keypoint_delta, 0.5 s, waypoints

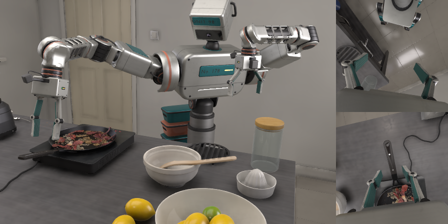R -389 373 958, -10 96 -27, -94 0 34, 68. L 352 339 1382, 0 100 0, 92 0 40, 144. Camera 1387, 1 29 96, 100 -2 0

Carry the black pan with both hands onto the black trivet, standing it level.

R500522497488500504509500497 L500500500
